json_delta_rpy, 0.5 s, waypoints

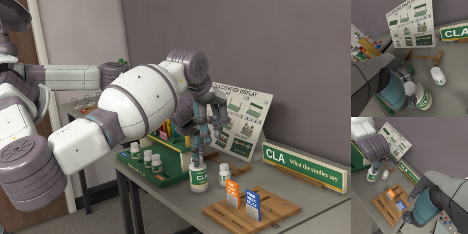R 518 -565 331, 0 0 -100, 94 35 0, 15, tips 22 34 153, 23 83 155, 9 54 93. L 648 -261 125, 0 0 -100, -64 -77 0, 35, tips 22 -30 153, 34 -86 154, 9 -86 154. Base. Camera -135 -1506 744, 47 83 -29, 85 -52 -10

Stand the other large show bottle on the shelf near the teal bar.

{"right": {"position": {"x": 0.0, "y": 0.1, "z": 0.1}, "thumb": {"thumb_x": -0.1, "thumb_y": 0.1, "thumb_z": 0.0}, "index": {"index_x": -0.1, "index_y": -0.2, "index_z": 0.0}, "middle": {"middle_x": 0.2, "middle_y": -0.1, "middle_z": -0.2}}, "left": {"position": {"x": 0.2, "y": 0.0, "z": 56.7}, "grip": 0.17, "thumb": {"thumb_x": 2.1, "thumb_y": -26.1, "thumb_z": -7.7}, "index": {"index_x": -2.0, "index_y": 14.0, "index_z": -3.0}, "middle": {"middle_x": -1.0, "middle_y": 14.0, "middle_z": -4.0}}}
